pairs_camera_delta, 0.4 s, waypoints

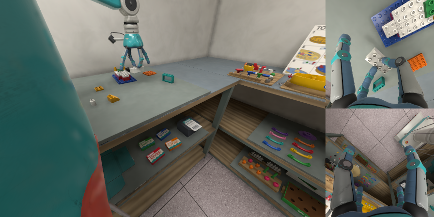R 520 54 -127, 0 83 56, -61 -44 65, 126, tips 0 -73 123, 72 0 123, 0 72 123, -72 0 123. L -127 -209 525, 0 82 58, -76 -37 53, 19, tips 0 15 123, 81 0 120, 0 -17 122, -79 0 120. Base. Head 52 34. Camera 224, 0 -82 -57

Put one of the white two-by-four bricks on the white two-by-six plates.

R: position x=+0 y=+0 z=+0 rotation rx=+0.0 ry=+0.0 rz=+0.0 thumb thumb_x=+0 thumb_y=+0 thumb_z=+0 index index_x=+0 index_y=+0 index_z=+0 middle middle_x=+0 middle_y=+0 middle_z=+0 ring ring_x=+0 ring_y=+0 ring_z=+0 | L: position x=-72 y=-43 z=+31 rotation rx=-0.1 ry=+11.0 rz=+7.9 grip=-15 thumb thumb_x=+0 thumb_y=-6 thumb_z=-3 index index_x=-3 index_y=+0 index_z=+1 middle middle_x=+0 middle_y=+8 middle_z=-4 ring ring_x=+3 ring_y=+0 ring_z=+2 | base forward=+0 left=+0 turn_left=+0.0 | head pan=-0.1 tilt=+0.0
